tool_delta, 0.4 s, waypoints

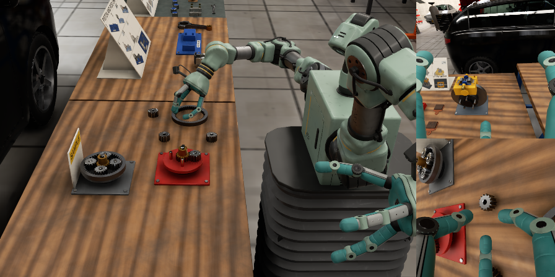R -86 844 1487, -54 70 -47, 47 71 53, 39, tips 0 -28 147, 24 14 147, -23 14 146. L 201 491 557, -98 19 -5, -13 -44 89, 142, tips 0 82 147, 71 -41 147, -71 -41 147. Base. Camera 1793, 1 54 84, 100 -2 0

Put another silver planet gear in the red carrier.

R499494515487497497510t500495500i504502500m495503500 L500499500500500500500 B500500500
